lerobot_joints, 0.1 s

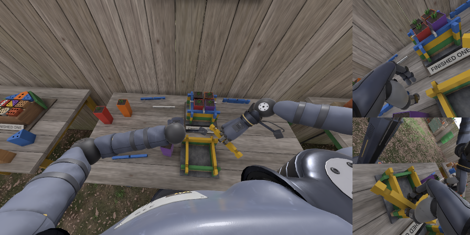R joints 78 94 -108 123 115 -54 -98, 296 -318 162, 14 3 -99, -27 96 -1, 9, tips 14 34 124, 24 57 126, 6 59 125, -10 42 56, -22 42 51. L joints 53 7 -87 109 16 -92 81, 403 -115 152, 2 -5 -100, -97 25 -3, 28, tips 15 -25 125, 24 -68 126, 7 -68 125, -10 -40 62, -22 -40 57. Torso joints 800. Base. Camera 120 -20 701, 56 -15 -82, -26 -97 0
{"right_j1.pos": 77.7, "right_j2.pos": 93.5, "right_j3.pos": -107.5, "right_j4.pos": 122.8, "right_j5.pos": 115.4, "right_j6.pos": -53.5, "right_j7.pos": -97.9, "right_grip.pos": 9, "right_thumb_x.pos": 13.8, "right_thumb_y.pos": 34.0, "right_thumb_z.pos": 124.4, "right_index_x.pos": 23.9, "right_index_y.pos": 57.0, "right_index_z.pos": 126.0, "right_middle_x.pos": 5.7, "right_middle_y.pos": 58.5, "right_middle_z.pos": 125.0, "right_ring_x.pos": -10.0, "right_ring_y.pos": 42.1, "right_ring_z.pos": 56.1, "right_little_x.pos": -21.9, "right_little_y.pos": 42.1, "right_little_z.pos": 50.8, "left_j1.pos": 52.8, "left_j2.pos": 6.5, "left_j3.pos": -87.2, "left_j4.pos": 109.4, "left_j5.pos": 16.0, "left_j6.pos": -92.1, "left_j7.pos": 80.7, "left_grip.pos": 29, "left_thumb_x.pos": 14.8, "left_thumb_y.pos": -25.4, "left_thumb_z.pos": 124.6, "left_index_x.pos": 23.9, "left_index_y.pos": -68.0, "left_index_z.pos": 125.6, "left_middle_x.pos": 6.8, "left_middle_y.pos": -68.0, "left_middle_z.pos": 125.3, "left_ring_x.pos": -10.2, "left_ring_y.pos": -40.2, "left_ring_z.pos": 62.3, "left_little_x.pos": -22.0, "left_little_y.pos": -39.9, "left_little_z.pos": 56.7, "t1.pos": 800.1, "forward.pos": 0.0, "left.pos": 0.0, "turn_left.pos": 0.0}

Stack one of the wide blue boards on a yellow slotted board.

{"right_j1.pos": 78.0, "right_j2.pos": 88.5, "right_j3.pos": -106.7, "right_j4.pos": 127.5, "right_j5.pos": 112.4, "right_j6.pos": -58.9, "right_j7.pos": -99.7, "right_grip.pos": 0, "right_thumb_x.pos": 16.8, "right_thumb_y.pos": 53.2, "right_thumb_z.pos": 117.7, "right_index_x.pos": 22.1, "right_index_y.pos": 46.1, "right_index_z.pos": 121.9, "right_middle_x.pos": 5.8, "right_middle_y.pos": 50.8, "right_middle_z.pos": 121.3, "right_ring_x.pos": -10.5, "right_ring_y.pos": 41.6, "right_ring_z.pos": 56.7, "right_little_x.pos": -21.4, "right_little_y.pos": 41.6, "right_little_z.pos": 51.1, "left_j1.pos": 54.3, "left_j2.pos": 15.3, "left_j3.pos": -85.3, "left_j4.pos": 114.1, "left_j5.pos": 17.4, "left_j6.pos": -89.8, "left_j7.pos": 79.0, "left_grip.pos": 29, "left_thumb_x.pos": 14.9, "left_thumb_y.pos": -25.6, "left_thumb_z.pos": 124.7, "left_index_x.pos": 23.9, "left_index_y.pos": -68.1, "left_index_z.pos": 125.6, "left_middle_x.pos": 6.8, "left_middle_y.pos": -67.5, "left_middle_z.pos": 125.3, "left_ring_x.pos": -10.2, "left_ring_y.pos": -40.2, "left_ring_z.pos": 63.7, "left_little_x.pos": -21.9, "left_little_y.pos": -39.9, "left_little_z.pos": 58.2, "t1.pos": 799.8, "forward.pos": 0.0, "left.pos": 0.0, "turn_left.pos": 0.0}
